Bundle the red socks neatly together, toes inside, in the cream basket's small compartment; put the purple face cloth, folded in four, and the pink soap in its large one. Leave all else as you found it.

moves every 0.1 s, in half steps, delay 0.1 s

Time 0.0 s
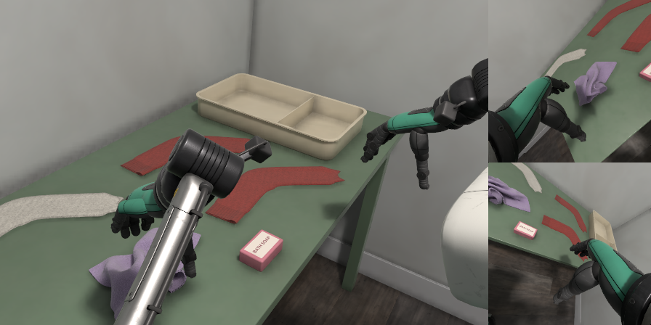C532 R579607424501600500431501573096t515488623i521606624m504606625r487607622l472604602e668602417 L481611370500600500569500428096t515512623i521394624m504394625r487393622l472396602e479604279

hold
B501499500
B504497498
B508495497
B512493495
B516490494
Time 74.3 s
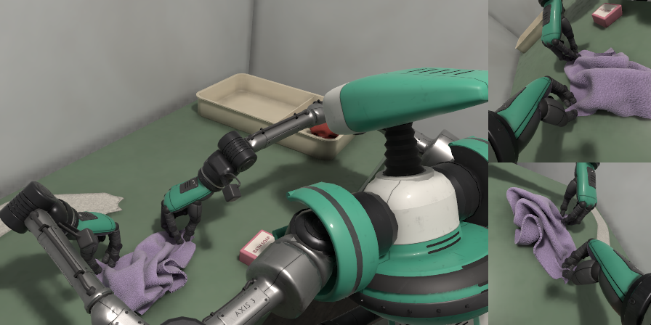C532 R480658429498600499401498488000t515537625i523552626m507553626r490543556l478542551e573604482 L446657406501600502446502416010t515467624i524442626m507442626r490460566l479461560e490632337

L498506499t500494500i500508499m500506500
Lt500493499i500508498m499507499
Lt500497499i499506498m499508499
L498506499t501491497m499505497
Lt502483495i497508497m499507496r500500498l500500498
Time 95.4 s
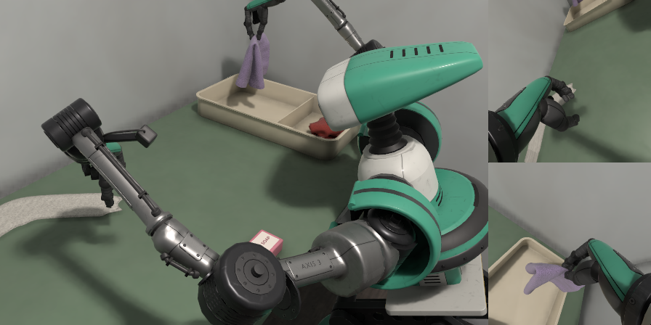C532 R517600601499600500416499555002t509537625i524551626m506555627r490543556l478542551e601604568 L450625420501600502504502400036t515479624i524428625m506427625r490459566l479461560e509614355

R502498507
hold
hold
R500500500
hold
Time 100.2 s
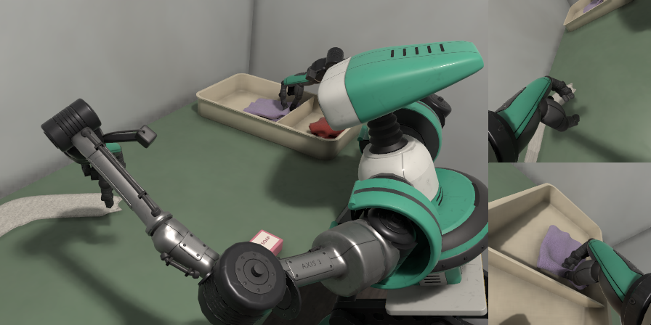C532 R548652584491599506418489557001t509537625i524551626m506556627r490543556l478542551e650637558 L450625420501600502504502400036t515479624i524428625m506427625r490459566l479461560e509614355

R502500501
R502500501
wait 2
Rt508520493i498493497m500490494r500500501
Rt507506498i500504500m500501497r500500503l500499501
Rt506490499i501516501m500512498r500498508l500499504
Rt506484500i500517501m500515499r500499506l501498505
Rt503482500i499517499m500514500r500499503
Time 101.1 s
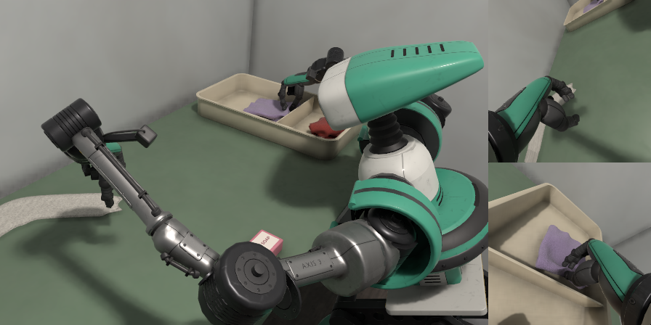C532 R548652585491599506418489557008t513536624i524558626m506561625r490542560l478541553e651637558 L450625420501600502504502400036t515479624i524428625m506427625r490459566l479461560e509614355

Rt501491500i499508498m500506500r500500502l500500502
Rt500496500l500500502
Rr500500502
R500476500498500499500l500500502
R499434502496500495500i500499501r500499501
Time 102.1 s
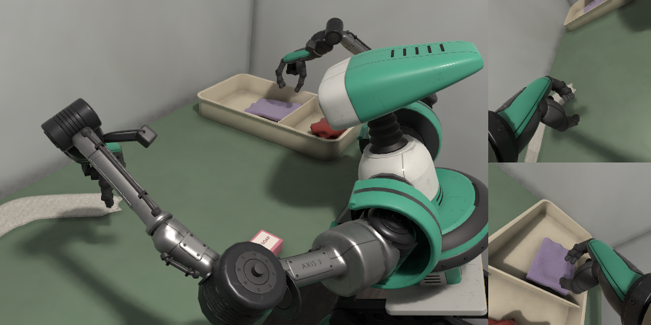C532 R546631582498600502417497555040t515519625i524574626m506574625r490540566l478539559e639629565 L449625420501600502504502400036t515479624i524428625m506427625r490459566l479461560e509614355

R475490414498468499500t500483500i500517500m500516500
R474500405500466500500t500483500i500517500m500516500
R473504402500464500500t500484498i500516498m500516500
R473504402500464500500
R473504402497466500500
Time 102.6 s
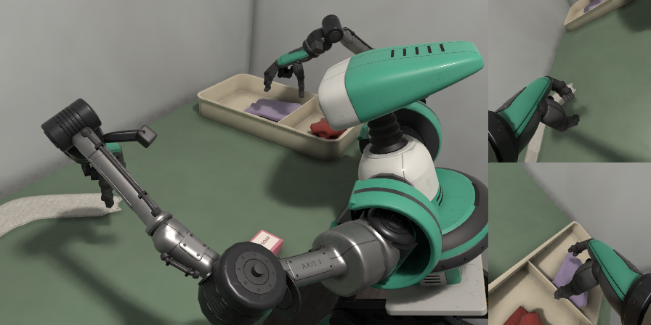C532 R540628562499600501405498532089t515495625i524600626m507598626r490540566l479539560e634625567 L450625420501600502504502400036t515479624i524428625m506427625r490459566l479461560e509614355

R473504402497466500500
R473504402499464502500t500499500
R472504401500464500500
R472504401498466499500e451470506
R473502402497466500500e448464503
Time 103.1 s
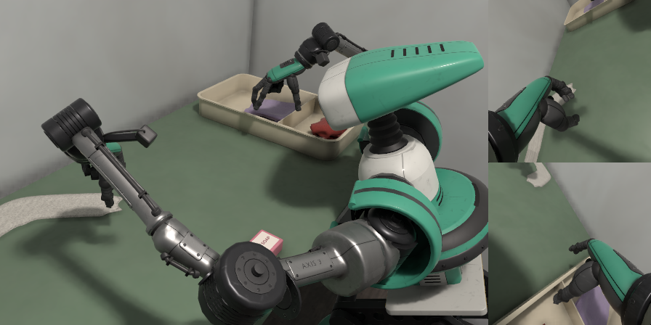C532 R532629533499600501400499496096t515488623i524604625m507606625r490540566l479539560e623619570 L450625420501600502504502400036t515479624i524428625m506427625r490459566l479461560e509614355

R472502404499466502500e440464500
R472504404499466502500e432466497
R473504402499466502500e432466494
R473502402499464502500
R472502401497464500500
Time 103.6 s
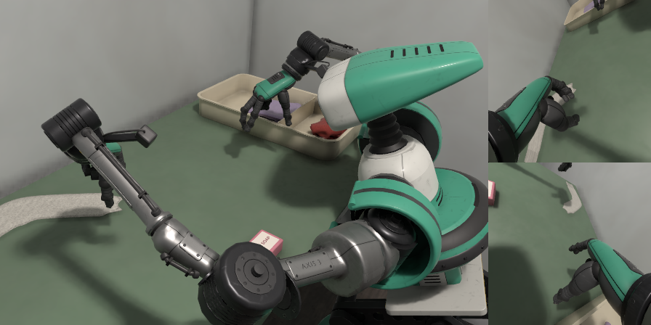C532 R524630506499600500407499464096t515488623i524604625m507606625r490540566l479539560e606610570 L450625420501600502504501400036t515479624i524428625m506427625r490459566l479461560e509614355

R473504402497466500500
R476506402499466502500e420474473
R482508401499468502500e424474468
R487512400499474502500e426476462
R492516401499482502500e426478455
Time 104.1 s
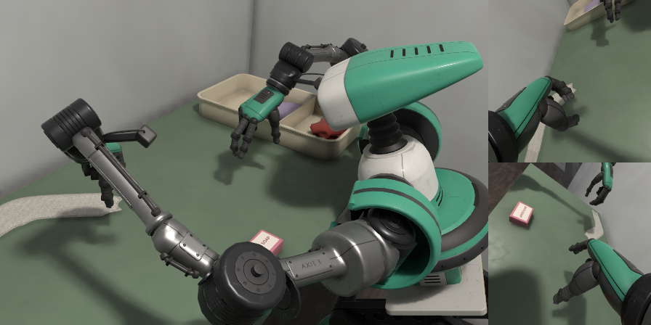C532 R518632482499600500421499438096t515488623i524604625m507606625r490540566l479539560e584602563 L449625420501600501504501400036t515479624i524428625m506427625r490459566l479461560e509614355

R494518401499486502500e430480453
R500518400497486500500e435478446
R503522400497488500500
R503522400499488502500
R504522398499488502500
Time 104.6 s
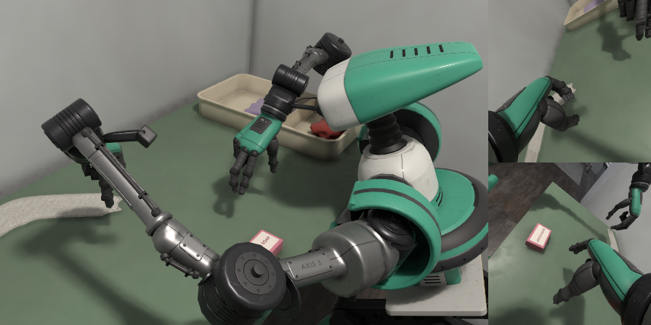C532 R517637452500600499434499425096t515488623i524604625m507606625r490540566l479539560e565596549 L450625420501600502504501400036t515479624i524428625m506427625r490459566l479461560e509614355

R506522399499488502500e446484422
R504522401499488502500e453484420
R503516422499490502500
R500508463
hold
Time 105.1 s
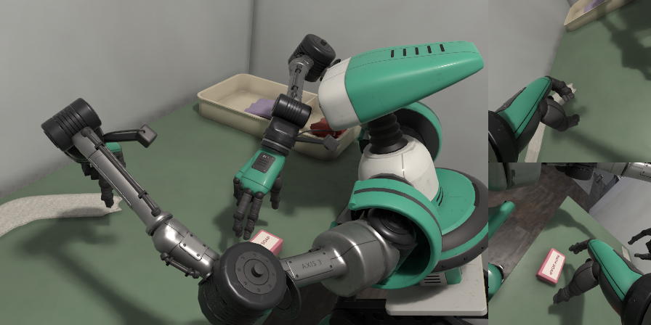C532 R519643426500600500443499418096t515488623i524604625m507606625r490540566l479539560e551592530 L450625420501600502504502400036t515479624i524428625m506427625r490459566l479461560e509614355

hold
hold
hold
hold
R498500499
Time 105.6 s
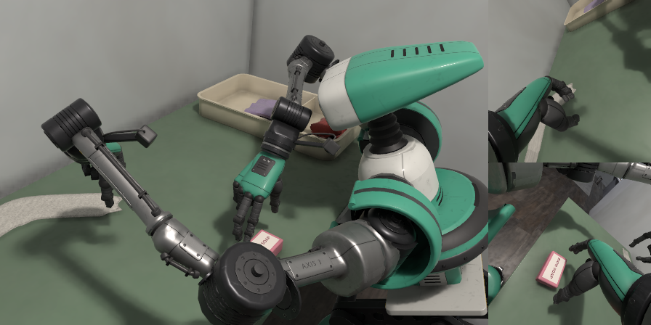C532 R519643425499600499443499418096t515488623i524604625m507606625r490540566l479539560e551593529 L450625420501600502504502400036t515479624i524428625m506427625r490459566l479461560e509614355

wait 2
R500498500
hold
R501504498
R509526484
R518550473498498499500
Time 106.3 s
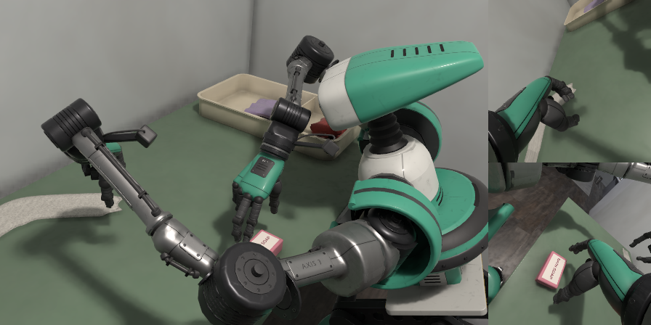C532 R519644424499600499443498418096t515488623i524604625m507606625r490540566l479539560e550593529 L450625420501600502504502400036t515479624i524428625m506427625r490459566l479461560e509614355

R514560478
R506554492
R500534500e497504498
hold
hold
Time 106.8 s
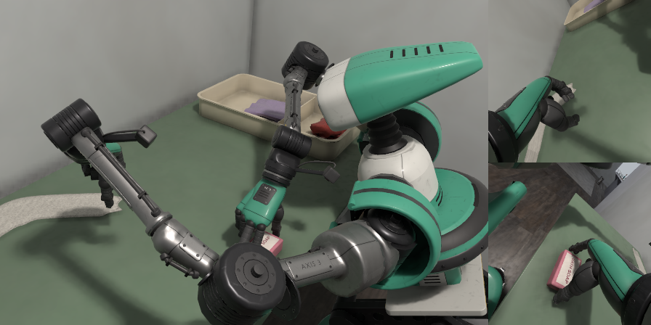C532 R521657421500600498444498417096t515488623i524604625m507606625r490540566l479539560e547596525 L450625420501600502504502400036t515479624i524428625m506427625r490459566l479461560e509614355

Rt500507502i500498501m500498500
Rt500513502i500492501m500492500
Rt500515501i500489500m500488500
Rt500498500i500490500m500488500
Rt500498500i500502500m500501500
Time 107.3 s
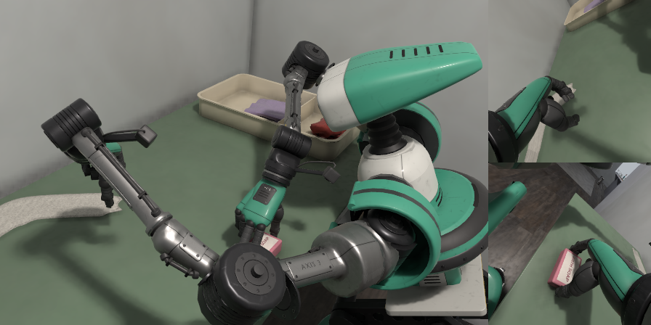C532 R521657421500600498444498417082t515499625i524596625m507596625r490540566l479539560e547595525 L450625420501600502504502400036t515479624i524428625m506427625r490459566l479461560e509615355

R503498500t501508501i500501501m500501500r500500499l500500499
Rt500517502i500497501m500497500r500500497l500500497
Rt500518501i500493501m500493500
Rt500515501i499491501m500492500r500500497l501500497
Rm500492500r500500497
Rr500500497l501501498
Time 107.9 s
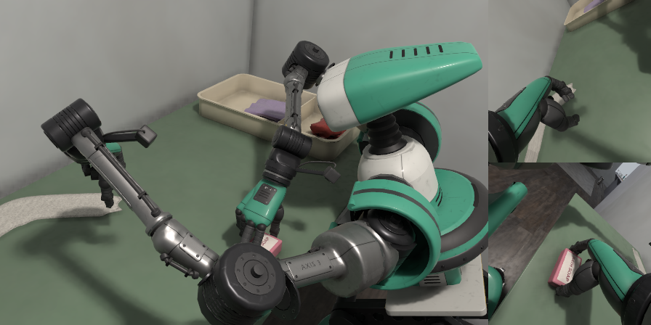C532 R521657421500600498444498417081t515501625i524596626m507597625r490540563l479539557e547595525 L450625420501600502504502400036t515479624i524428625m506427625r490459566l479461560e509615355

Rr500500497l500500498
Rr500500497l500500498
R500492503
R500464510r499501498l500501498
R498432523
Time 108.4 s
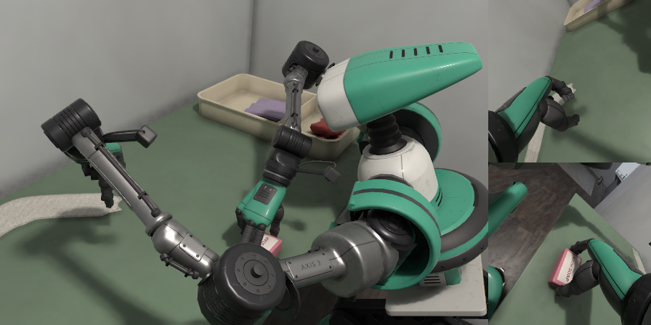C532 R521656421500600498444498417081t515501625i523596626m507596625r491540558l479539553e547595526 L449625420501600502504502400036t515479624i524428625m506427625r490459566l479461560e509615355

R497428550
R495442576502500501500i500492501r500502499l500501499e541496566
R492454594e548506576
R490456600e551516576
R490462603e555522574
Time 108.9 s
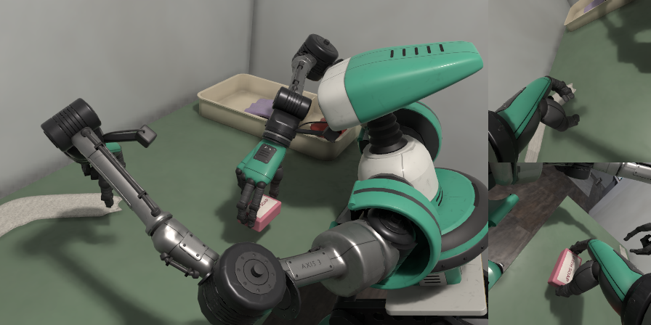C532 R519640437498600498443498418081t515501625i524596626m507596625r490542556l478541551e556594539 L450625420501600502504502400036t515479624i524428625m506427625r490459566l479461560e509614355

R490466603
R492472604500502500500
R491480606
R490488607e558532549
R488494609503502500500e560528543
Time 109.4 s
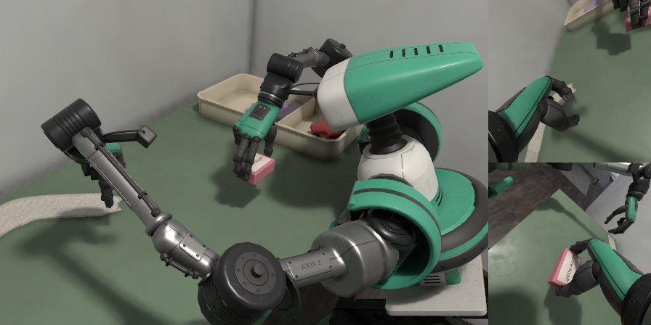C532 R517632465498600498442497418081t515501625i524596626m507596625r490542556l478541551e571602558 L450625420501600502504502400036t515479624i524428625m506427625r490459566l479461560e509614355

R490496610e560528537
R490498610501502498500e556530532
R490498610e551524526
R488498609501502498500
R488496609
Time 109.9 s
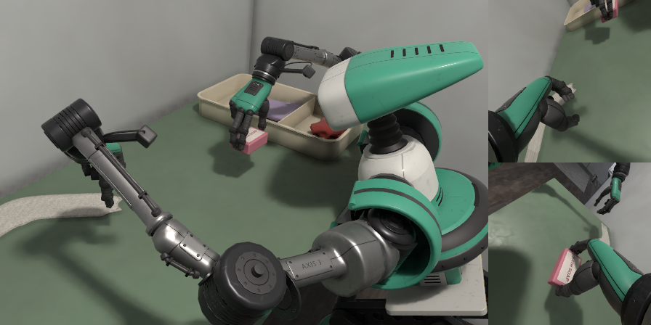C532 R514631494498600498441498419081t515501625i524596626m507596625r490542556l478541551e587610567 L450625420501600502504502400036t515479624i524428625m506427625r490459566l479461560e509614355

R491496608500502500500t502514501m499492500r500501499l500501500
R491498608500502500500
R488498609e524506505
R488498609503502500500
R490496607502504501500t499515500
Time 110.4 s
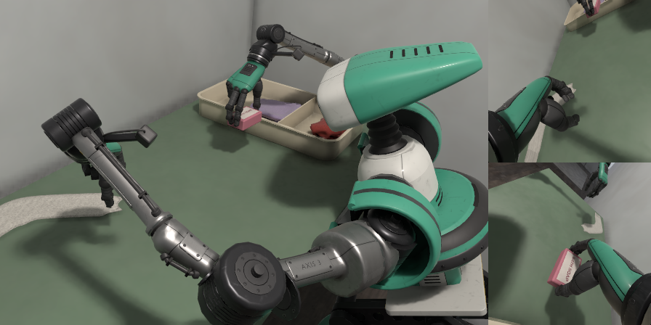C532 R511631521498600498440497420081t516500625i524596626m506596626r490543556l478542551e597615570 L450625420501600502504502400036t515479624i524428625m506427625r490459566l479461560e509614355

R490498607
R488496609
R490496607501502498500
R490496607e484490495
R490496607502502501500
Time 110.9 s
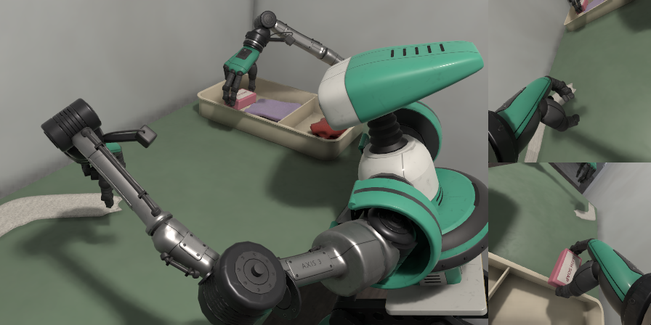C532 R508631554498600498438497422081t515500625i524596626m506596626r490543556l478542551e596617570 L449625420501600502504502400036t515479624i524428625m506427625r490459566l479461560e509614355

R488496606
R487506600503502500500
R490520593503504500500
R492546574
R492570554
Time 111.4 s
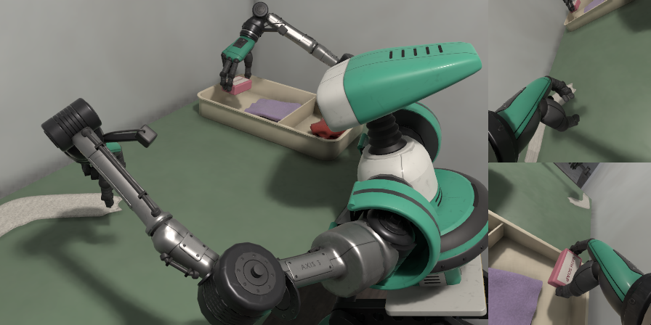C532 R505633582498600498436497423081t515500625i524596626m506596626r490543556l478542551e587615568 L450625420501600502504502400036t515479624i524428625m506427625r490459566l479461560e509615355

R494578535
R496572522e500520503
R499560512e504516505
R500544503e509516504
R500526500e505510504
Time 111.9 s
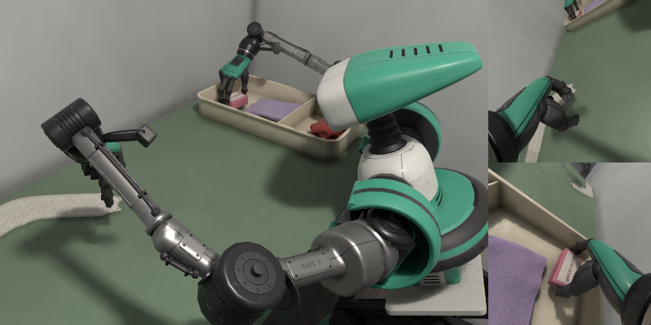C532 R504652592499600499436498423081t515500625i524596626m506596626r490543556l478542551e584620568 L450625420501600502504502400036t515479624i524428625m506427625r490459566l479461560e509614355

hold
hold
hold
hold
hold
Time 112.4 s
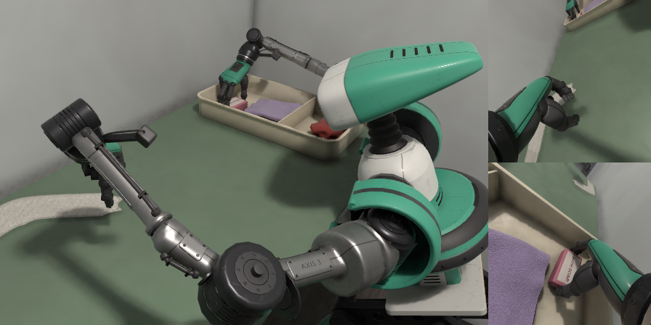C532 R504655592499600499436498423081t515500625i524596626m506596626r490543556l478542551e585621568 L449625420501600502504502400036t515479624i524428625m506427625r490459566l479461560e509614355

R501498498t500507501i500496501m500496500
Rt501500500i500499500m500499500
Rt500499500i500501500m500501500
Rt500499500i500502500m500502500
Rt500499500i500503500m500503500
Rt500498500i500503500m500503500
Rt500495500i500503500m500504500r500499504l501498502
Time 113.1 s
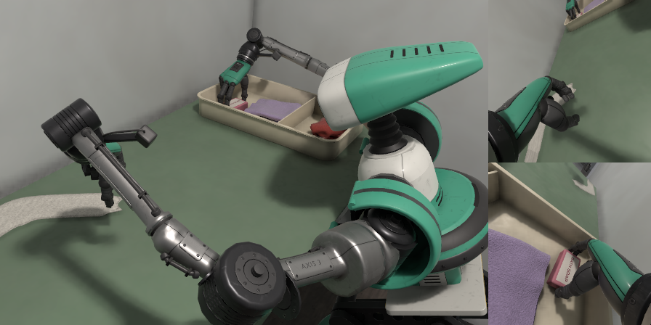C532 R504655592498600499436498423087t515497625i524599626m506599626r490543556l478542551e585621568 L450625420501600502504502400036t515479624i524428625m506427625r490459566l479461560e509614355

Rt500495500l500499503
Ri500501500m500502500r500498507l501498505
Rt500499500l500499504
R500480500t500499500r500500503l500500502
R502444501r500500502l500500502
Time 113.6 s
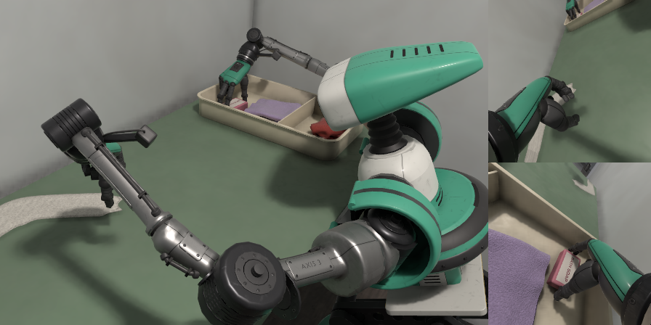C532 R504655592499600499436498423095t515492624i524602626m506602626r490540563l478540556e585621568 L450625420501600502504502400036t515479624i524428625m506427625r490459566l479461560e509614355

R504416498i500501500r500500502
R504410495l500500502
R502420487r500500501l500500501
R500432473
R499446452l501499501e518482503
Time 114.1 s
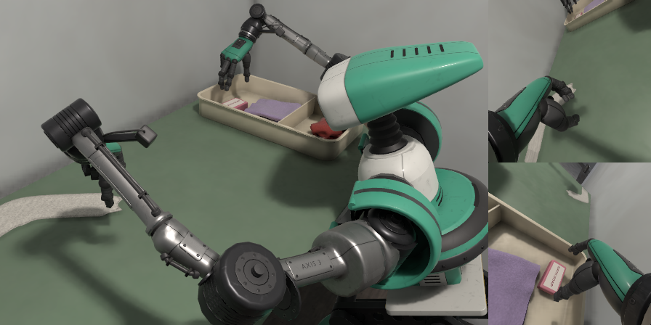C532 R504636591498600499436498423096t515491624i524602626m506602626r490541565l478540559e581614566 L450625420501600502504502400036t515479624i524428625m506427625r490459566l479461560e509614355

R498458429e532490511
R496468415
R496474409
R497476408
R497476408
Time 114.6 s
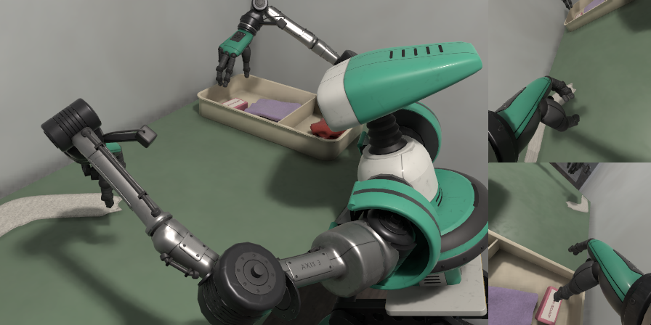C532 R503624569498600500436499423096t515491624i524601626m506602626r490541566l479539560e587612568 L450625420501600502504502400036t515479624i524428625m506427625r490459566l479461560e509615355

R497482428
R499492464
R500498493
hold
hold
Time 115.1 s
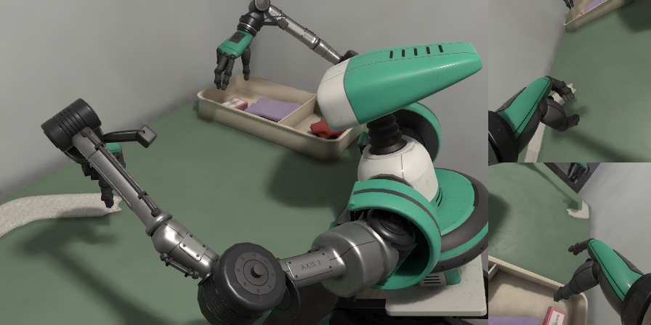C532 R503621557498600499436498423096t515491624i524601626m506602626r490541566l479539560e589612568 L450625420501600502504502400036t515479624i524428625m506427625r490459566l479461560e509615355

hold
hold
hold
hold
hold
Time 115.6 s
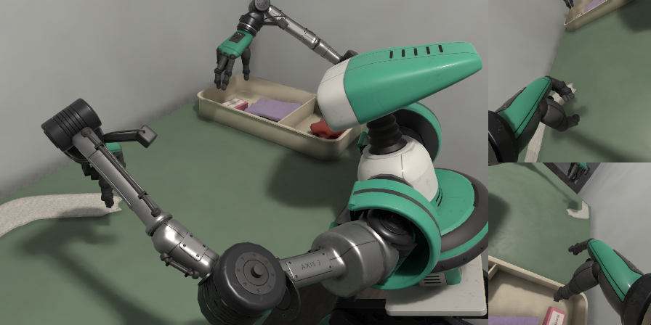C532 R502621557498600499436498423096t515491624i524601626m506602626r490541566l479539560e589612568 L450625420501600502504502400036t515479624i524428625m506427625r490459566l479461560e509615355

hold
hold
hold
hold
hold
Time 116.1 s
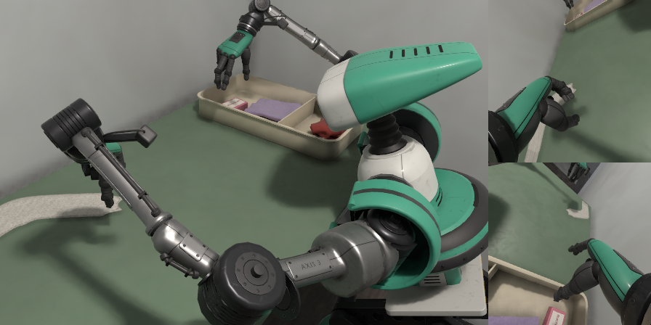C532 R502621557498600499436498423096t515491624i524601626m506602626r490541566l479539560e589612568 L450625420501600502504502400036t515479624i524428625m506427625r490459566l479461560e509615355

done
